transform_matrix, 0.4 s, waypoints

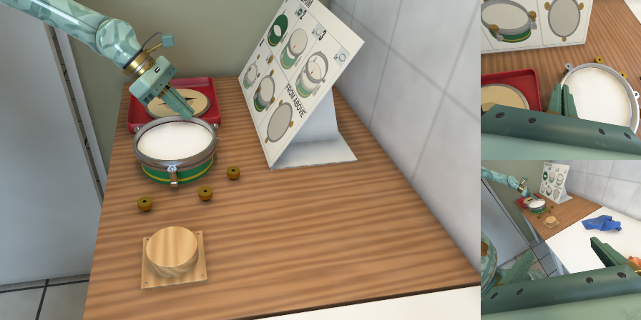R 361 -187 276, 35 81 -47, 94 -34 11, 110. L 442 570 74, 67 -13 -73, -22 -98 -3, 3. Base. Camera 570 -142 504, -1 79 -62, 100 2 0
right matrix: 0.069 0.936 0.346 0.361 0.478 -0.335 0.812 -0.187 0.876 0.110 -0.470 0.276; gripper: 0.110
left matrix: 0.709 -0.217 0.671 0.442 -0.178 -0.976 -0.128 0.570 0.683 -0.029 -0.730 0.074; gripper: 0.003
base: 0.000 0.000 0.000

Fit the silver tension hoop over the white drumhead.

right matrix: 0.068 0.936 0.346 0.361 0.478 -0.335 0.812 -0.187 0.876 0.110 -0.470 0.276
left matrix: 0.709 -0.216 0.671 0.442 -0.176 -0.976 -0.128 0.569 0.683 -0.027 -0.730 0.069; gripper: 0.000
